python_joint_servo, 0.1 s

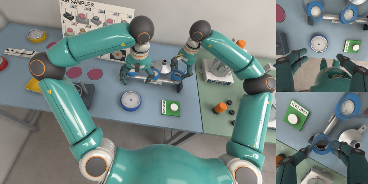R joints 143 52 -71 83 -72 107 -150, 541 -69 129, 0 0 -100, 81 59 0, 50, tips 0 -34 145, 12 34 146, -12 32 146. L joints 159 72 -79 107 -52 106 -15, 417 142 188, 0 0 -100, 0 -100 0, 77, tips 0 48 145, 12 -47 146, -12 -47 146. Torso joints 238. Base. Camera 73 134 658, 52 -1 -86, 10 -99 7
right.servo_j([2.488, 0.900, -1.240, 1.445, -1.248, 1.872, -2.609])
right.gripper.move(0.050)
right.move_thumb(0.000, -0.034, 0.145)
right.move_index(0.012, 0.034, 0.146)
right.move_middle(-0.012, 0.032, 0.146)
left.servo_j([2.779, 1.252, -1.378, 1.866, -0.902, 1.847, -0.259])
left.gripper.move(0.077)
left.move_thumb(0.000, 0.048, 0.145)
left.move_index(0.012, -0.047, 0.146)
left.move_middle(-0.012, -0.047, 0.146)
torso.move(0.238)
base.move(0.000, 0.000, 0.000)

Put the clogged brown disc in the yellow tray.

right.servo_j([2.544, 0.916, -1.276, 1.422, -1.207, 1.881, -2.598])
right.gripper.move(0.036)
right.move_thumb(0.000, -0.009, 0.137)
right.move_index(0.012, 0.016, 0.142)
right.move_middle(-0.012, 0.015, 0.142)
left.servo_j([2.776, 1.200, -1.383, 1.821, -0.915, 1.841, -0.257])
left.gripper.move(0.078)
